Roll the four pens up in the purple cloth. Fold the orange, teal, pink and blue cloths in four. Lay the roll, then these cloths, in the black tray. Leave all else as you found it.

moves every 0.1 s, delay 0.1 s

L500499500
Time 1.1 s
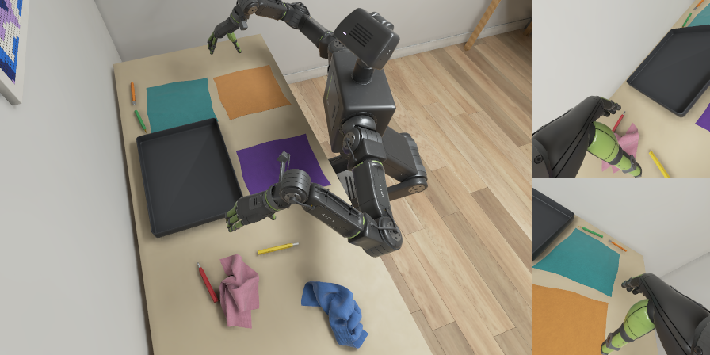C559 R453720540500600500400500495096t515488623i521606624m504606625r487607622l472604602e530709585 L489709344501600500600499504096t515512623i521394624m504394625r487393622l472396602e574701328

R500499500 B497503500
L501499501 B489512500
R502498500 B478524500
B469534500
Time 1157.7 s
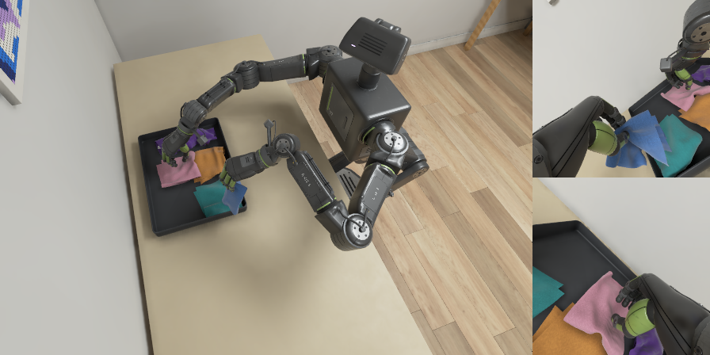C559 R417749418499600500413499451019t515531623i521565625m504564625r488563622l473566610e479713495 L472714379467594492591534522001t516460622i522445625m504444625r487450622l473447610e557704332

R500500501500500500500t500504499i500499500
Rt500501500
Ri500499500
R501499501
R501502501t500499500
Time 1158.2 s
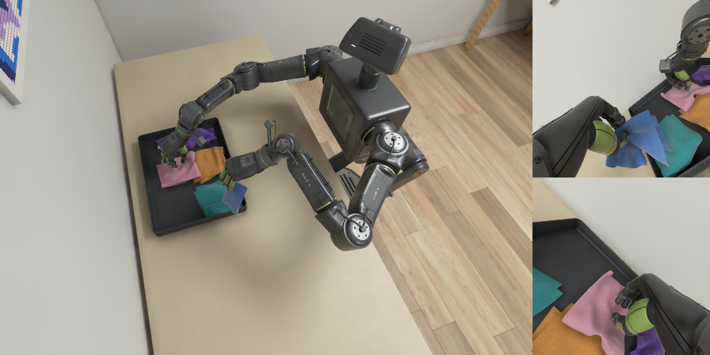C559 R416750418500600500413500451016t515532624i521563625m504562625r488563622l473566610e479714495 L472714379467594492591534522001t516460622i522445625m504444625r487450622l473447610e557704332

R501505501
R501508501
R501510501
R501511501
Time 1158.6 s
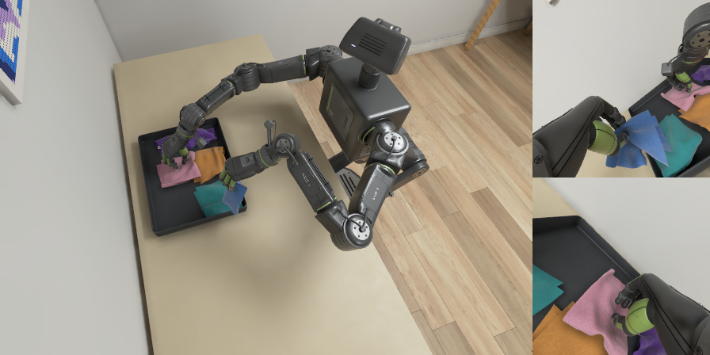C559 R416753418500600500413500451016t515531624i521562626m504562625r488563622l473565610e479715495 L472714379467594492591534522001t516460622i522445625m504444625r487450622l473447610e557704332

R500510501
R500508501
R501506501
R501504501
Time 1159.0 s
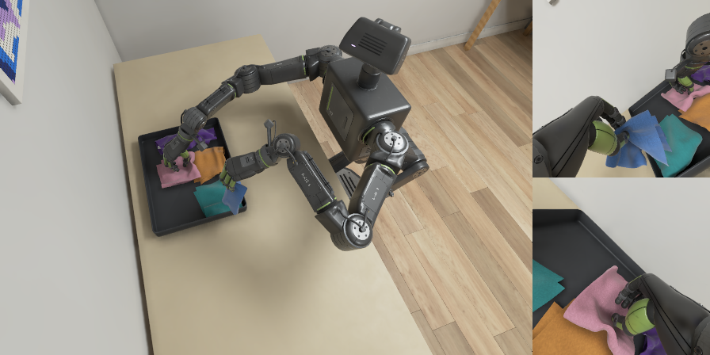C559 R416758418500600500413500451016t515531624i521562626m504562625r488563622l473565610e480718495 L472714379467594492591534522001t516460622i522445625m504444625r487450622l473447610e557704332

R500503501
R499502500
R498502500
R496502499i500501500
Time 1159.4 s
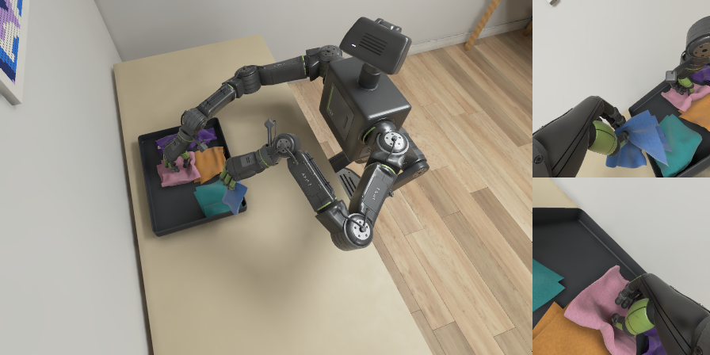C559 R416758417500600500413500451016t515531624i521561625m504562625r488563622l473565610e480718494 L472714379466594492591534522001t516460622i522445625m504444625r487450622l473447610e557704332

R493502499t500501500
R492502499i500503500m500501501
R493502498t500503500i500503501
R493502498i500503501
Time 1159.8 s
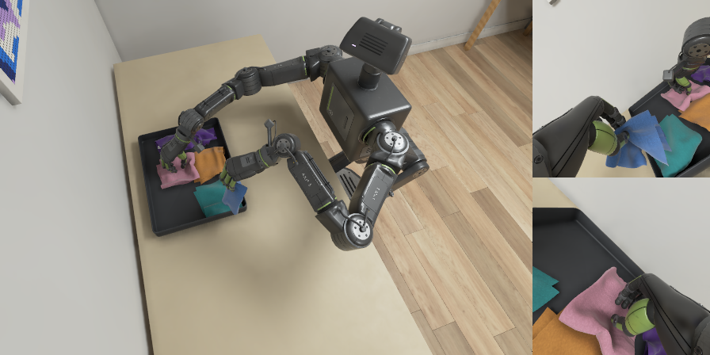C559 R413758416500600500413500451017t515529625i521561625m504561625r488563622l473565610e480717491 L472714379467594492591534522001t516460622i522445625m504444625r487450622l473447610e557704332

R492502498t500504500i500503501m500502501
R492502498
R493502499t500504499m500503501
R494502499t500504499i501503501
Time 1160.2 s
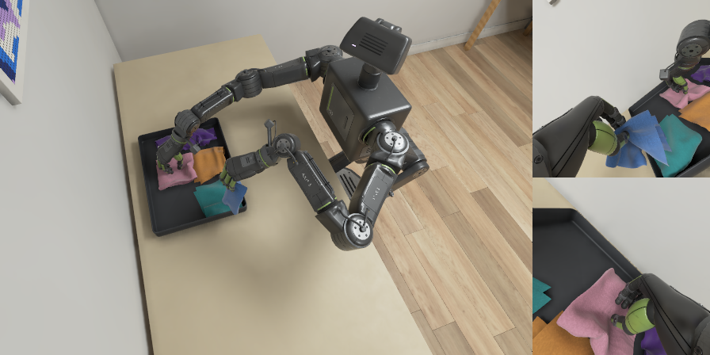C559 R410758415500600500413500451017t515530625i521562625m504561625r488563622l473565610e481715486 L472714379467594492591534522001t516460622i522445625m504444625r487450622l473447610e557704332

R495502500t500504499 L500499501
Rt500503499
Rt500503499
Ri500504501
Rt500501500m500503501
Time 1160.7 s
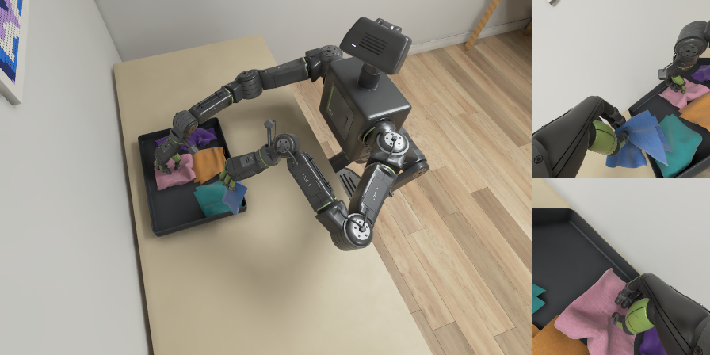C559 R409758415500600500413500451013t515533624i521561625m504562625r488563622l473565610e481715484 L472714379467594492591534522001t516460622i522445625m504444625r487450622l473447610e557704332

hold
R499502501t500499500
R498502501i500505501
R497502500500500500500
R496502500m499503501
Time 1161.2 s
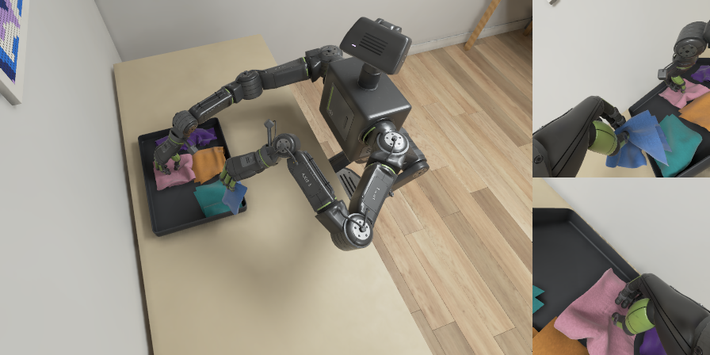C559 R408758414499600500413499451015t515532624i521562625m504562625r488563622l473565610e482715483 L472714379467594492591534522001t516460622i522445625m504444625r487450622l473447610e557704332

R496502500
R496502500499500501500t501500500
R496502500
R496502500
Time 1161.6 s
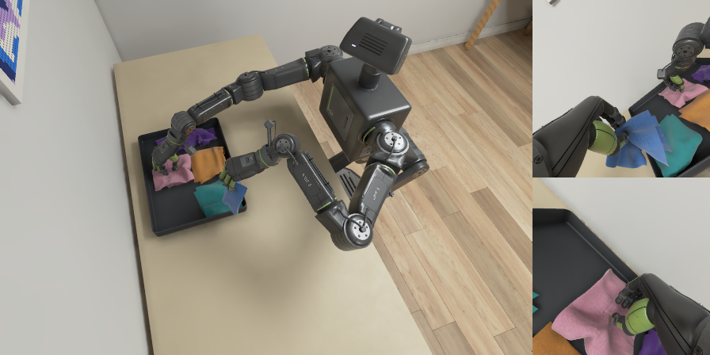C559 R406758414498600499413498450017t515531624i521564626m504563625r488563622l473565610e482714481 L472714379467594492591534522001t516460622i522445625m504444625r487450622l473447610e557704332

R496502500m500502501
R497502500500500501500t499500500
Ri501501500
Rm500501501
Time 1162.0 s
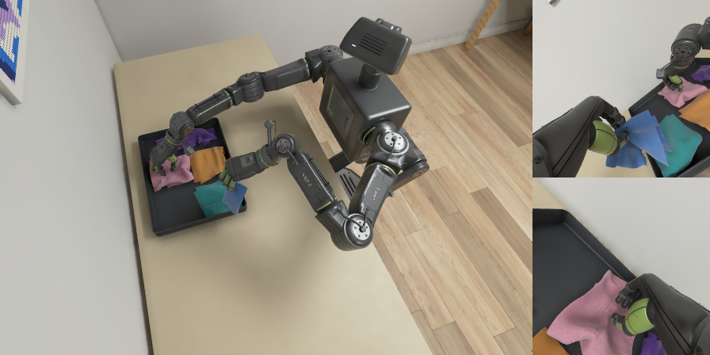C559 R405758413498600499413498450018t515531624i521565626m504563626r488563621l473565610e483713478 L472714379467594492591534522001t516460622i522445625m504444625r487450622l473447610e557704332

hold
Ri500499500
Rt499501500
Rm501500500
R502502502i500499500
R505502503t499502500i499498500
R507502505
R509502505500500499500
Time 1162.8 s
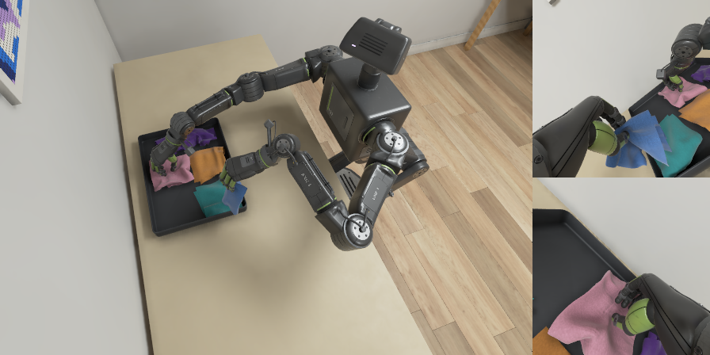C559 R405758413497600499413497450016t515532624i521563626m505563626r488563621l473565610e482714480 L472715379467594492591534522001t516460622i522445625m504444625r487450622l473447610e557704332

R509502505t500498501
R510502505
R510502505501500499500t501497501i500498500m499498500e497500511
R510502505e497501509
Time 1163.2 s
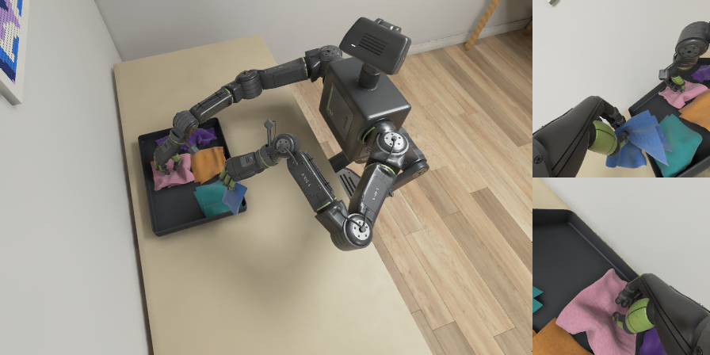C559 R408758415498600499413497450015t514534624i521563626m505564626r488563621l473565610e481716486 L472714379467594492591534522001t516460622i522445625m504444625r487450622l473447610e557704332

R509502505t501496500i501498499m499498499e498503508
R509502505500500498500t500496500
R509502505m500499499
R509501504t500496501
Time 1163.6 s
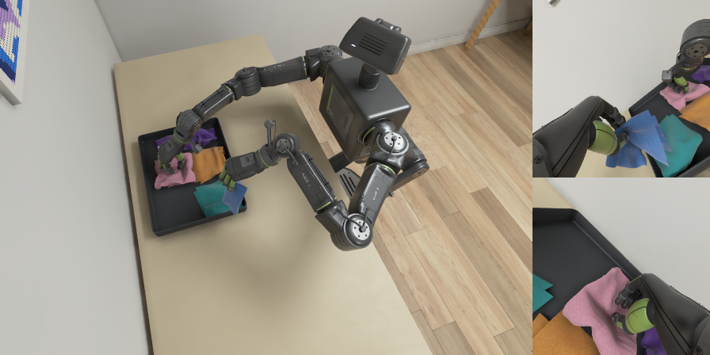C559 R412758416498600499413498450014t515533624i521561625m504562625r488563621l473565610e480716490 L472714379467594492591534522001t516460622i522445625m504444625r487450622l473447610e557704332

R509501504501500499500i500501500
R508501504
R507501503
R505501503t500496501
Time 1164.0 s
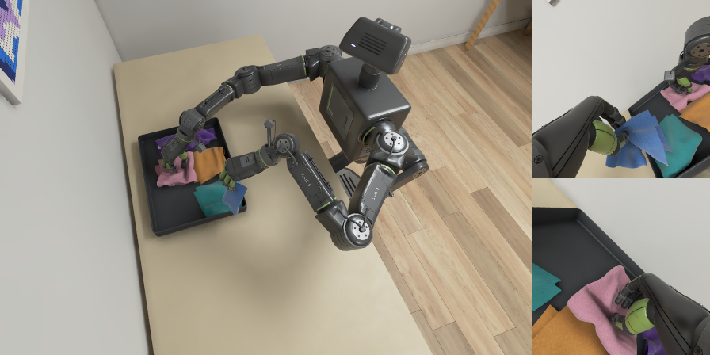C559 R415758417499600500413499450015t515532624i521561625m504562625r488563621l473565610e480717493 L472714379467594492591534522001t516460622i522445625m504444625r487450622l473447610e557704332

R503501502m501500501
hold
Ri499501501m501501501
hold
Rm500501500
R502499501
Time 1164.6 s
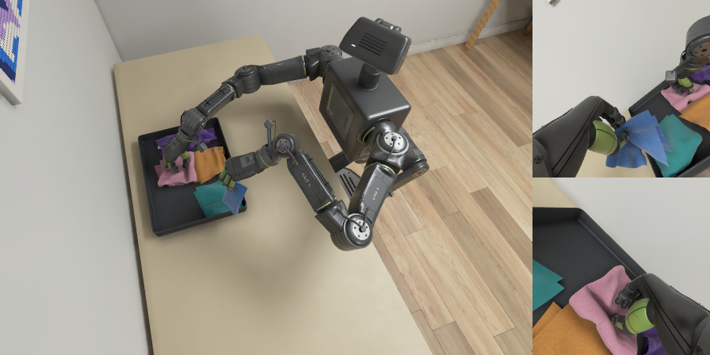C559 R416758417499600500413500450016t515531625i520562626m505562625r488563621l473565610e480717494 L472714379467594492591534522001t516460622i522445625m504444625r487450622l473447610e557704332

R501495501t501496501m499501500
R501491501m499501500
R501487501499500501500t500499500i501501500r500501500
R501486501499500502500t500502499
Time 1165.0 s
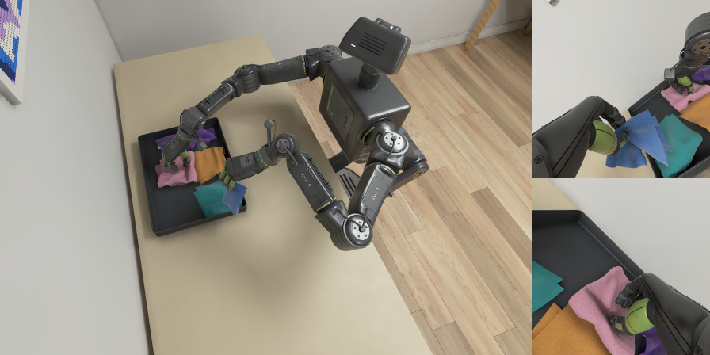C559 R416756417500600500413500450020t516528625i520563626m504563625r488563621l473565610e480716494 L472715379467594492591534522001t516460622i522445625m504444625r487450622l473447610e557704332

R501486502499500502500m500501500r500501500l500501500
R502484502498500502500
R503483503498500503500t499498500i500502500m500503500r500502500l500503500
R505482506498500503500r500502500
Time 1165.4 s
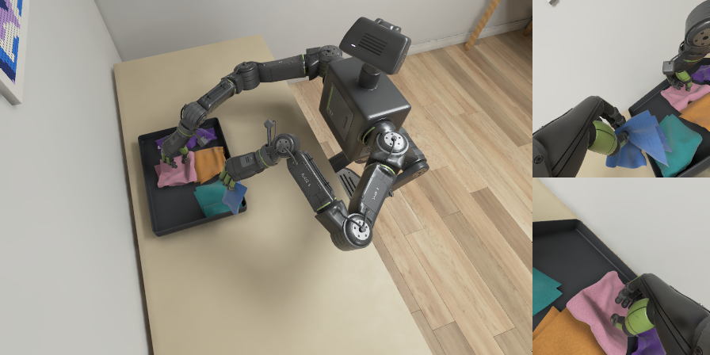C559 R416750418496600498413496450019t516530624i521564626m504564625r488564622l473566610e479715496 L472714379467594492591534522001t516460622i522445625m504444625r487450622l473447610e557704332

R508482509498499504500t500496500i500504500m500504500r500504500l500504500
R510482511498499504500t500497500e498494520
R511484511498499504500t500496500i500505500m500504500r500505500l500504500
R511484512497498504500r500503500
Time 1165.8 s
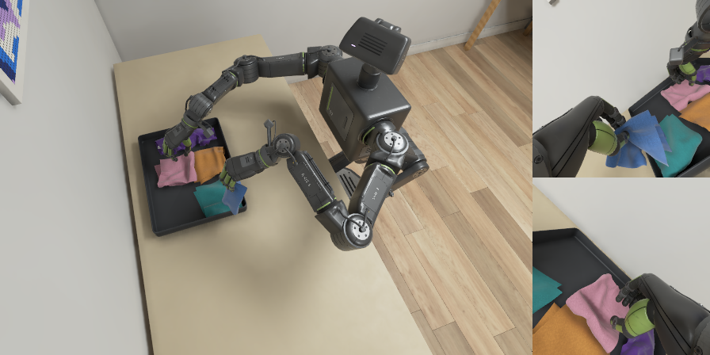C559 R419742421490599495414489450027t515526625i521567626m504568625r488568622l473570610e478713504 L472714379467594492591534522001t516460622i522445625m504444625r487450622l473447610e557704332

R511486511497498503500t500497500i500503500m500503500r500503500l500503500
R509488509498499503500
R507491507
hold
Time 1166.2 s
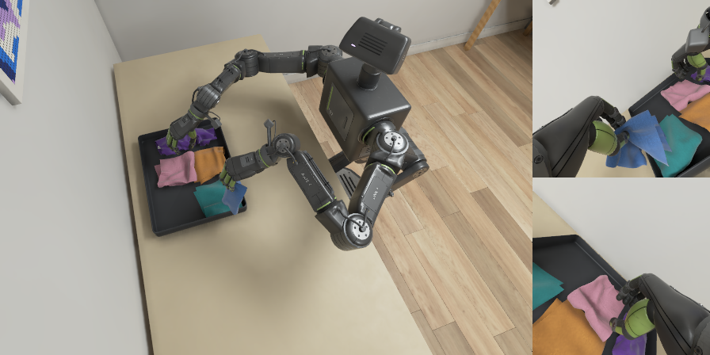C559 R423737425485599491416483448033t515523625i521571626m504571625r487571622l473574610e479713512 L472714379467594492591534522001t516460622i522445625m504444625r487450622l473447610e557704332

hold
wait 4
R501499500
hold
hold
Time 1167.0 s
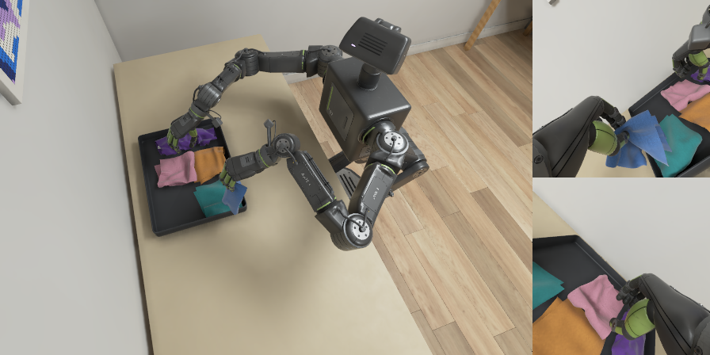C559 R423737425486599491416483448033t515523625i521571626m504571625r487572622l473574610e479712513 L472714379467594492591534522001t516460622i522445625m504444625r487450622l473447610e557704332

R500499500
R499499499t500498500i500502500m500502500r500502500l500502500
R498499496t500495500i500505500m500505500r500505500l500505500
R497499493500501499500t500494500i500505500r500505500
R496500491501501498500m500504500r500504500l500504499
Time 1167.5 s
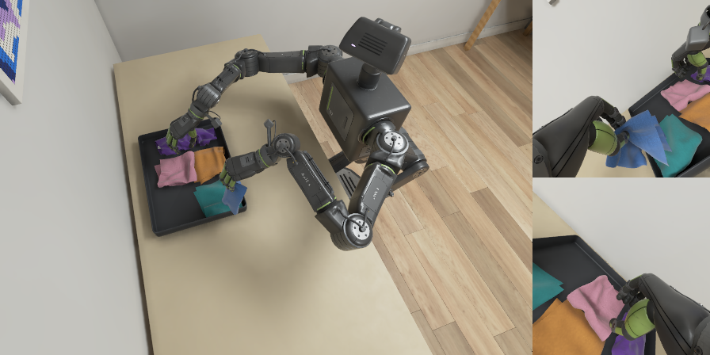C559 R422737424486599491416483448039t515520625i521574626m504574625r487575622l473577610e478712510 L472714379467594492591534522001t516460622i522445625m504444625r487450622l473447610e557704332

R495501491502501498500t500494500i500505500m500505500r500505500l500505499
R496501491502501498500
R496502492501502498500t500494500i500507500m500506500r500507500l500504500
R495502492501502498500r500504500l500504500
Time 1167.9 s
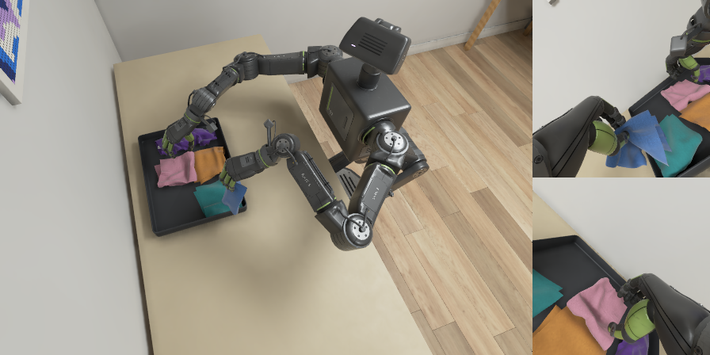C559 R421738420489599494415487449050t515514625i521579626m504579625r487580622l473582609e478711505 L472715379467594492591534522001t516460622i522445625m504444625r487450622l473447610e557704332

R495503492501501498500t500493500i500507500m500507500r500507500l500507500
R495503491501501498500t500495500r500504500l500504500
R495504492501502497500t500493500i500507500m501507500r500507500l500504500
R495504492502502497500t500494500m501505500r500506500
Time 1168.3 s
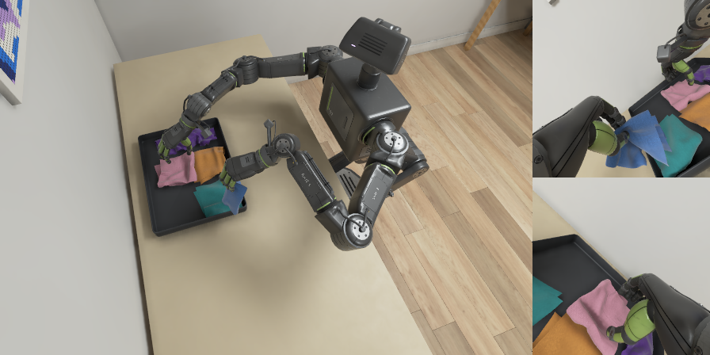C559 R418740416493600496413492451065t515507625i521587626m503587625r487587622l473589609e479710496 L472714379467594492591534522001t516460622i522445625m504444625r487450622l473447610e557704332

R495506492502502497500t501493500i500506500m500507500r500507500l500505498
R496508492501501497500t501493500i500506500m500506500r500506500l500507497
R496509493501501497500t500494500i499506500m500506500r500505500
R497509494502502497500t500495500i499505500m500505500r500505500l499507497
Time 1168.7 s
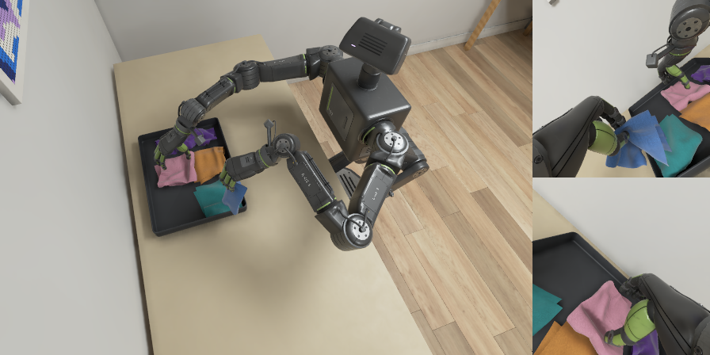C559 R416743412498600499412498453081t515499625i522595626m504595626r487595622l473593608e480709488 L472714379467594492591534522001t516460622i522445625m504444625r487450622l473447610e557704332

R498509495t500497500l499505498
R498510497501501499500l499504498
R499511499
R500511500
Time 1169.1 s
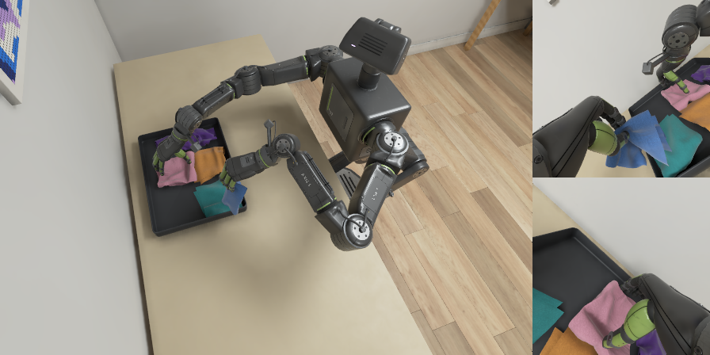C559 R415748410501600501411501455089t515495625i521599626m504599626r487599622l472598606e481710483 L472714379467594492591534522001t516460622i522445625m504444625r487450622l473447610e557704332

R500511501500500500500
R501510501
R501509501
R501509501
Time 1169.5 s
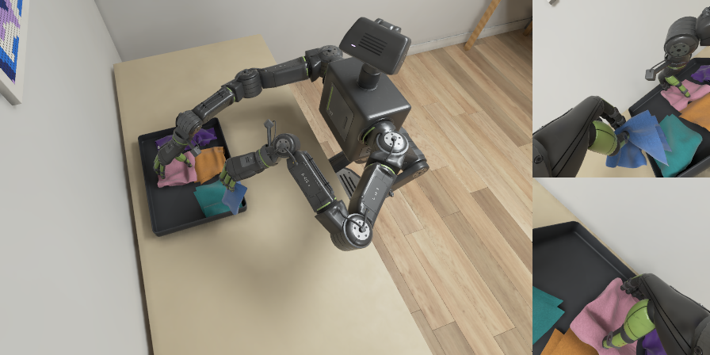C559 R414752410501600501411502455089t515495625i521599626m504599626r487599622l473597606e481712483 L472714379467594492591534522001t516460622i522445625m504444625r487450622l473447610e557704332

R501508501
R501506501
R500506501
R500507501i501500499m500501500
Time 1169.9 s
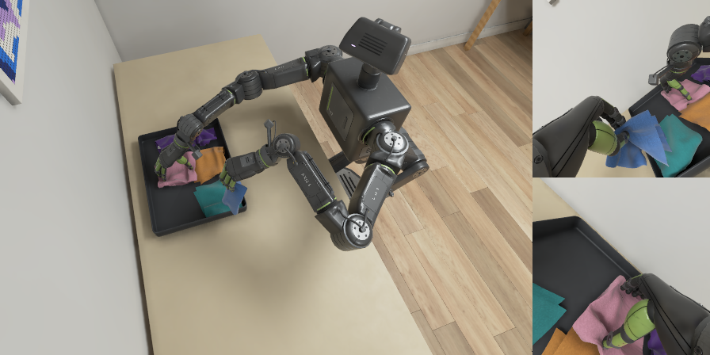C559 R414756410501600501411501455089t515495625i520599626m504598625r487599622l473597606e482714483 L472714379467594492591534522001t516460622i522445625m504444625r487450622l473447610e557704332

R501507501
R501505501i501501499m500502500
hold
Rm500501500
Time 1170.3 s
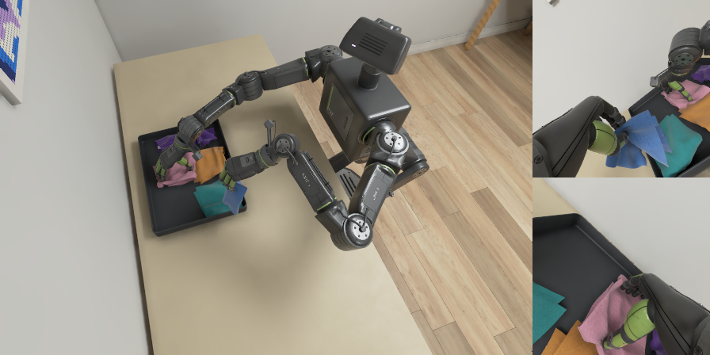C559 R414758410501600501411501455090t514494624i521599625m504599625r487599622l473597606e482715483 L472715379467594492591534522001t516460622i522445625m504444625r487450622l473447610e557704332

hold
hold
Rm500501500
hold
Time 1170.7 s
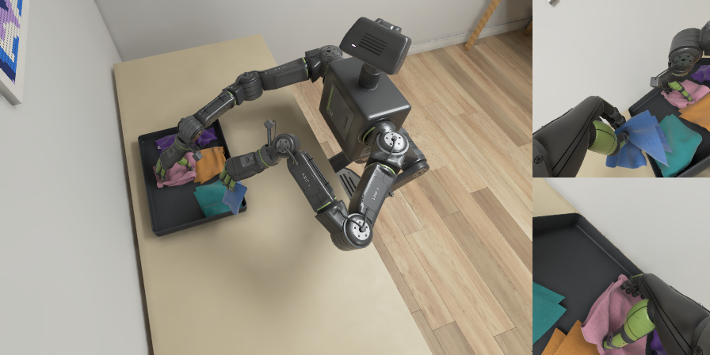C559 R414758410501600501411501455090t514494624i521600625m504599625r487599622l473597606e482715483 L472714379467594492591534522001t516460622i522445625m504444625r487450622l473447610e557704332

Rt502501500i499499501
hold
hold
hold
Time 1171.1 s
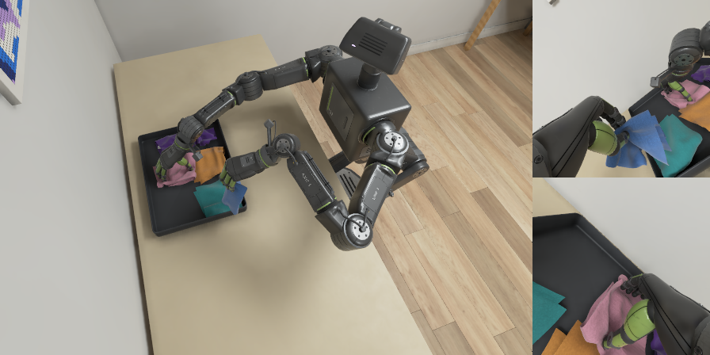C559 R414758410501600501411501455089t515495624i521599626m504599625r487599622l473597606e482715483 L472714379467594492591534522001t516460622i522445625m504444625r487450622l473447610e557704332

R501498501t501500500
R501494501
R501489501m501501500 L500498501
R501485501t500501500i500501500r500498500l500501500
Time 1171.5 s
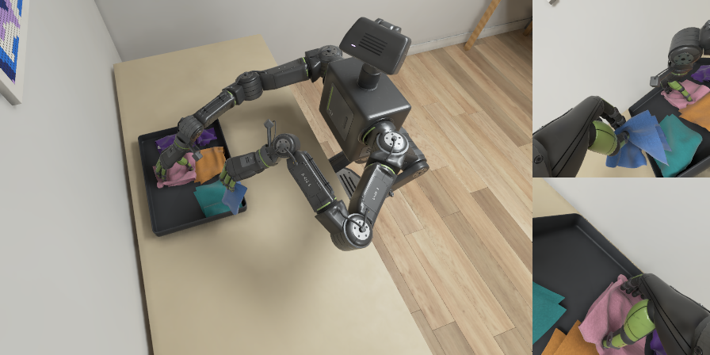C559 R414757410501600501411501455089t516495624i521599626m504600625r487599622l473597606e482715483 L472715379467594492591534522001t516460622i522445625m504444625r487450622l473447610e557704332

R501483502t499500500i501500500m500499500r500500499l500502499 L500497501
R501482502499500501500t499501500m499500500r500498500l500501500 L499497501
R502481503499500502500t499505501i500498500m499498500r500497500l500498501e497490506 L496498500
R503481505499499502500t500502500i500497499m500497500r500499500l500499500 L494498500
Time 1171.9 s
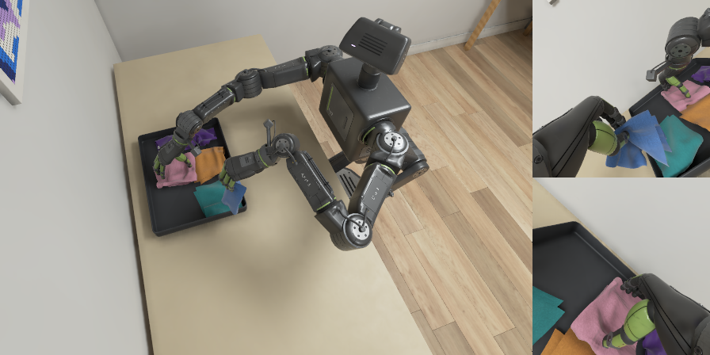C559 R414751410501600501411501455089t515495624i521599626m504600625r487598621l473598606e481712483 L471714378467594492591534522001t516460622i522445625m504444625r487450622l473447610e556704332

R505481512498498503500t500505501i500499500m500498500 L489498500500500502500
R507482518498497503500t500500499i500498500m500496500r500499500l499500500 L484497500499500503500
R509485523498497503500t500504500m500498500 L481497500499500504500
R510487524497497504500t500501499i500496500m500496500r500497500l499501500 L480497499499500504500
